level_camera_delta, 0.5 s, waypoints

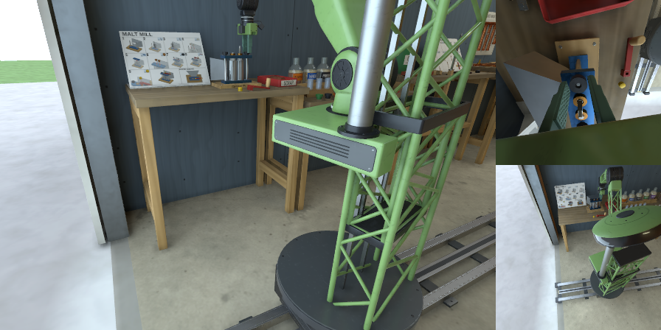R -4 51 1597, 0 100 0, 59 0 -81, 32. Base. Camera 1018, 0 40 92, 100 -1 0

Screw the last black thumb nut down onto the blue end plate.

R500500500500406500500 B500500500
